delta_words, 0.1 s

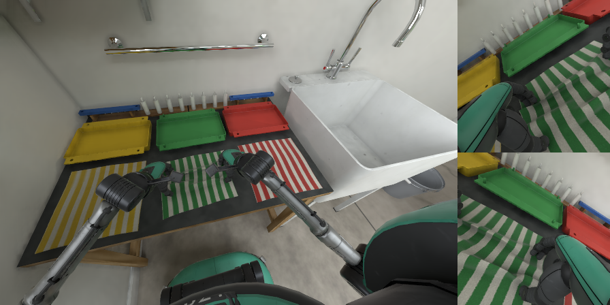R 8 484 291, -17 99 0, -23 -4 97, 57, tips 16 15 125, 24 87 126, 6 87 125, -10 40 63, -21 39 58. L -179 485 241, 15 99 5, 23 2 -97, 62, tips 15 -11 125, 24 -88 126, 7 -88 125, -10 -40 65, -21 -39 59. Base. Head -14 42. Camera 500, 3 79 62, 100 -4 0

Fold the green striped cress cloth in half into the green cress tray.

R down 4 near 2 tipaway 0 open 18t499483499i500501500m500502500r500500502l500500501 L down 2 near 1 tipaway 0 open 10t499509499i500499500m500499500r500499501l500500501 B500500500
